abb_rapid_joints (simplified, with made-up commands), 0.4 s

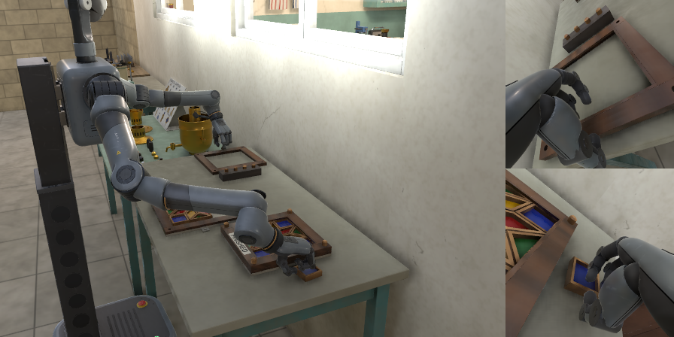R joints -6 49 28 65 77 -48 -44, 427 -727 841, 20 -3 -98, 97 -14 20, 4, tips 17 32 107, 25 61 109, 6 44 74, -13 40 66. L joints 43 42 -30 55 92 -77 -80, 628 294 848, 1 -2 -100, -14 99 -2, 28, tips 17 -16 108, 27 -77 109, 6 -44 75, -13 -40 67. Torso joints 710. Base. Camera -137 -1606 1547, 41 84 -37, 90 -44 -2
T_ROB_R: MoveAbsJ [-6.2,49.4,28.5,64.6,76.9,-48.3,-43.9], v10, fine, tool0;
T_ROB_R: g_MoveTo 4.1;
T_ROB_R: Set_thumb [16.7,31.7,107.5];
T_ROB_R: Set_index [25.2,60.7,108.6];
T_ROB_R: Set_middle [5.6,44.0,74.5];
T_ROB_R: Set_ring [-13.1,40.1,66.2];
T_ROB_L: MoveAbsJ [42.6,41.5,-30.1,55.4,91.8,-77.3,-80.3], v10, fine, tool0;
T_ROB_L: g_MoveTo 27.6;
T_ROB_L: Set_thumb [16.9,-16.0,107.9];
T_ROB_L: Set_index [26.7,-76.7,108.7];
T_ROB_L: Set_middle [5.6,-43.7,74.6];
T_ROB_L: Set_ring [-13.1,-40.2,66.7];
Set_torso [710.1];
Set_base [0.0,0.0,0.0];

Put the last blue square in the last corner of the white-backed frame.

T_ROB_R: MoveAbsJ [-4.5,48.6,28.3,61.3,78.5,-47.8,-47.8], v40, fine, tool0;
T_ROB_R: g_MoveTo 0.0;
T_ROB_R: Set_thumb [17.7,36.7,107.5];
T_ROB_R: Set_index [25.2,55.7,108.6];
T_ROB_R: Set_middle [5.6,44.1,74.2];
T_ROB_R: Set_ring [-13.3,39.9,65.9];
T_ROB_L: g_MoveTo 27.4;
T_ROB_L: Set_thumb [17.0,-15.8,108.0];
T_ROB_L: Set_index [26.3,-76.5,108.7];
T_ROB_L: Set_middle [5.6,-43.7,74.7];
T_ROB_L: Set_ring [-13.3,-40.1,66.2];
